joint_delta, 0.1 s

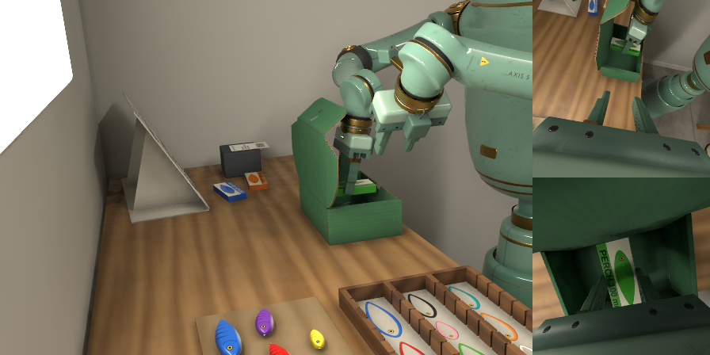R joints 82 11 -90 86 95 -102 112, 506 -7 85, 21 -2 -98, -7 -100 1, 48. L joints 71 53 -51 82 146 -110 -31, 520 261 234, -5 -66 -75, -100 7 1, 40. Torso joints 338. Base. Camera 945 1111 466, -22 -93 -28, -97 25 -7

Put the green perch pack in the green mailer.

R457493491468440543467488 L500500500499501500500500 B500500500
